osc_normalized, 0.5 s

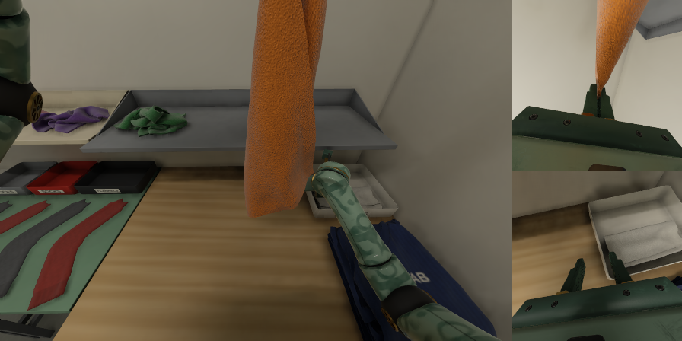R 589 -216 166, 67 -14 -73, -6 -99 14, 44. L 412 -49 734, 36 -90 -26, 93 37 0, 3. Base. Head 0 40. Camera 142 0 610, 76 0 -64, 0 -100 0

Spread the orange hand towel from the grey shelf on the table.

[-0.208, -0.006, -0.020, 0.014, 0.001, -0.006, 0.19, 0.014, 0.000, -0.086, 0.000, 0.000, 0.000, 1.00, 0.000, 0.000, 0.000, 0.000, 0.000]
